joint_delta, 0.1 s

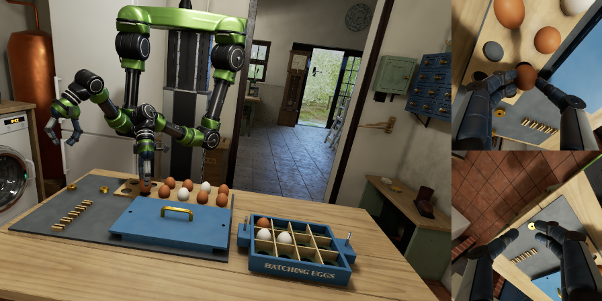R joints 5 1 136 -22 -93 -161, 468 -304 180, 11 -8 -99, -82 56 -14, 25, tips 0 -22 145, 12 20 146, -12 20 146. L joints -39 7 110 -41 -96 -123, 473 7 78, 6 3 -100, 86 50 7, 27, tips 0 22 145, 12 -23 147, -12 -23 147. Torso joints 599. Base. Camera 1275 336 501, -95 -6 -32, -10 99 12

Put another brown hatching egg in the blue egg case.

R500500500500500500501t500500500i500500500m500500500 L537520561492439445485t500492498i500508498m500507498 B500500500
